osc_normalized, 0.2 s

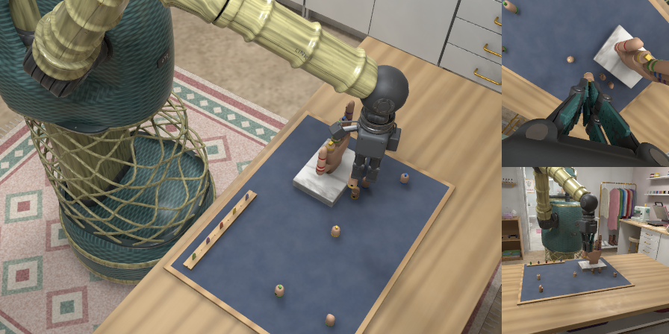R 798 -187 176, 1 0 -100, -16 99 -1, 5. Camera 912 -982 1168, -26 56 -79, 90 43 1

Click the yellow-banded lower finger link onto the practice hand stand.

[-0.135, 0.065, 0.093, -0.001, -0.008, -0.581, 0.99]
